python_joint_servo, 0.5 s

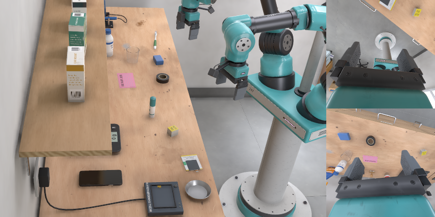R joints -16 15 106 -21 66 25, 528 -247 285, 0 0 -100, 0 100 0, 94. L joints -14 30 75 -20 81 18, 661 249 334, 0 0 -100, 0 -100 0, 94. Camera 1564 1270 1200, -43 -68 -59, -87 48 8
right.servo_j([-0.271, 0.254, 1.858, -0.370, 1.153, 0.444])
right.gripper.move(0.094)
left.servo_j([-0.238, 0.522, 1.304, -0.344, 1.412, 0.309])
left.gripper.move(0.094)

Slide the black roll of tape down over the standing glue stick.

right.servo_j([-0.219, 0.309, 1.820, -0.315, 1.192, 0.438])
right.gripper.move(0.091)
